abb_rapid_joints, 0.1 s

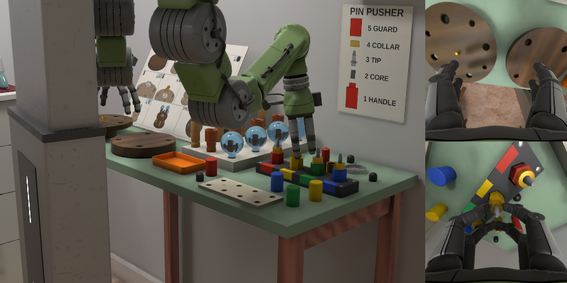R joints -26 -5 29 89 119 140 95, 455 -52 69, 12 -8 -99, 58 82 0, 17, tips 18 -15 146, 18 17 146, -18 6 143, -18 -5 143. L joints 69 -31 59 87 66 -155 107, 196 494 109, 0 0 -100, 34 -94 0, 126, tips 18 74 147, 18 -74 147, -18 -74 147, -18 74 147. Torso joints 751. Base. Camera -422 -1125 448, 49 84 -25, 86 -50 0
T_ROB_R: MoveAbsJ [-25.8,-5.2,29.2,89.2,118.6,139.6,94.7], vmax, fine, tool0;
T_ROB_R: g_MoveTo 16.7;
T_ROB_R: Set_thumb [17.9,-15.4,146.3];
T_ROB_R: Set_index [18.4,17.3,146.5];
T_ROB_R: Set_middle [-18.4,5.7,142.7];
T_ROB_R: Set_ring [-18.4,-5.3,142.6];
T_ROB_L: MoveAbsJ [68.7,-30.6,59.0,87.1,66.2,-155.1,107.5], vmax, fine, tool0;
T_ROB_L: g_MoveTo 126.1;
T_ROB_L: Set_thumb [18.4,74.0,146.6];
T_ROB_L: Set_index [18.4,-74.1,146.5];
T_ROB_L: Set_middle [-18.4,-74.1,146.5];
T_ROB_L: Set_ring [-18.4,74.1,146.5];
Set_torso [751.2];
Set_base [0.0,0.0,0.0];

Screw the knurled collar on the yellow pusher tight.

T_ROB_R: MoveAbsJ [-26.2,-2.7,27.8,88.0,110.9,147.6,115.7], vmax, fine, tool0;
T_ROB_R: g_MoveTo 1.8;
T_ROB_R: Set_thumb [18.0,1.2,139.0];
T_ROB_R: Set_index [18.4,-7.4,135.6];
T_ROB_R: Set_middle [-18.4,-6.5,136.3];
T_ROB_R: Set_ring [-18.4,7.1,136.1];
Set_base [0.0,0.1,0.0];
